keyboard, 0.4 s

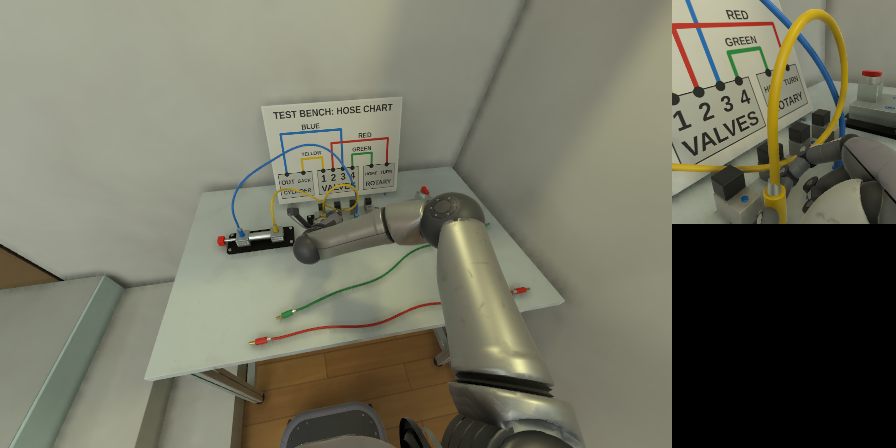R -36 519 489, -33 60 73, 89 -6 45, 3, tips 19 27 91, 19 47 92, 6 38 52, -9 37 47. Base. Camera 580, 0 74 67, 100 0 0

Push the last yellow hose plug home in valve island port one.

> a1 f6 k1 x3
